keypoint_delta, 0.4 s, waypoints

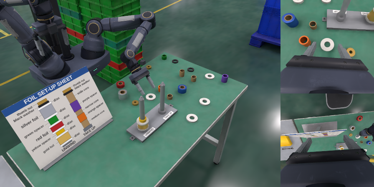R -391 485 918, 0 100 0, 68 0 73, 110. L 8 853 1063, 50 71 -51, -72 0 -70, 74. Base. Camera 1699, -3 64 77, 100 4 0

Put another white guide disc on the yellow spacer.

R500500500 L514530482500500500500500500 B500500500
